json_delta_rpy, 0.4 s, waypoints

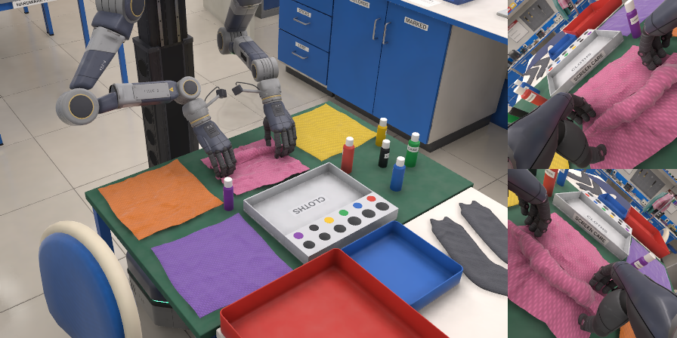R 322 -71 15, 1 5 -100, 100 10 1, 51, tips 15 15 124, 21 81 125, 4 81 125, -13 81 121, -28 84 109. L 336 106 15, 1 -5 -100, -98 18 -2, 50, tips 15 -15 124, 21 -81 125, 4 -80 125, -12 -82 122, -28 -84 110. Base. Camera 1476 -794 958, -66 48 -57, 58 81 0

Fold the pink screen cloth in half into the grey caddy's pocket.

{"right": {"position": {"x": -2.5, "y": -0.4, "z": -2.5}, "rotation": {"roll": -0.1, "pitch": -0.2, "yaw": 0.0}, "grip": 0.73, "thumb": {"thumb_x": 0.1, "thumb_y": -12.1, "thumb_z": -0.1}, "index": {"index_x": 0.0, "index_y": 5.5, "index_z": 0.0}, "middle": {"middle_x": 0.7, "middle_y": 9.4, "middle_z": -0.1}, "ring": {"ring_x": 0.0, "ring_y": 5.7, "ring_z": 0.5}, "little": {"little_x": -0.1, "little_y": 4.7, "little_z": 0.0}}, "left": {"position": {"x": -3.7, "y": 0.4, "z": -2.9}, "rotation": {"roll": 0.0, "pitch": 0.1, "yaw": 0.0}, "grip": 0.74, "thumb": {"thumb_x": 0.1, "thumb_y": 14.2, "thumb_z": -0.1}, "index": {"index_x": 0.0, "index_y": -5.8, "index_z": 0.0}, "middle": {"middle_x": 0.1, "middle_y": -7.6, "middle_z": 0.0}, "ring": {"ring_x": 0.0, "ring_y": -4.8, "ring_z": 0.0}, "little": {"little_x": -0.1, "little_y": -4.7, "little_z": 0.0}}, "base": {"forward": -0.2, "left": 0.0, "turn_left": 0.0}}
